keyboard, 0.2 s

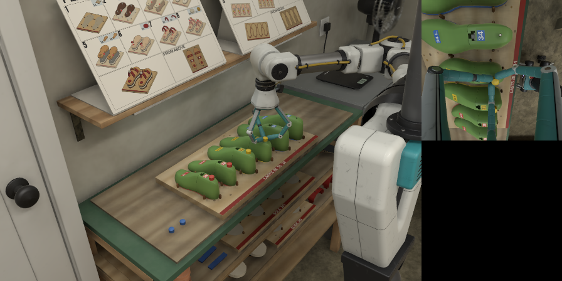R 139 706 1103, 0 100 0, 31 0 -95, 9, tips 0 -4 166, 13 6 167, -13 6 167. Base. Camera 785, -3 53 85, 100 5 0

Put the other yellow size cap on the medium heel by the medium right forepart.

> d1 f1 w1 x9 index -1 1 0
